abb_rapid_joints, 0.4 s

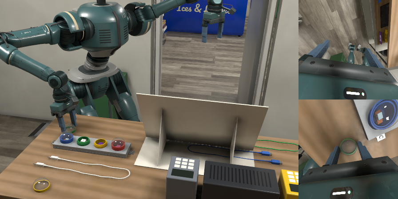R joints 69 96 -96 125 -107 59 14, 311 -401 799, 14 4 -99, 33 -94 1, 56. L joints 126 45 -113 81 -66 98 -147, 500 290 1095, 0 0 -100, 0 -100 0, 110. Torso joints 347. Base. Camera 1387 -963 1492, -65 62 -43, 69 73 1
T_ROB_R: MoveAbsJ [69.3,95.8,-95.8,125.0,-106.5,59.5,13.6], vmax, fine, tool0;
T_ROB_R: g_MoveTo 55.6;
T_ROB_L: MoveAbsJ [126.4,45.1,-112.8,81.5,-66.0,97.9,-147.0], vmax, fine, tool0;
T_ROB_L: g_MoveTo 110.0;
Set_torso [347.2];
Set_base [0.0,0.0,0.0];

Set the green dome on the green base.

T_ROB_R: MoveAbsJ [69.3,95.8,-95.8,125.1,-106.6,59.4,13.6], vmax, fine, tool0;
T_ROB_R: g_MoveTo 51.1;
Set_base [0.2,0.0,0.0];
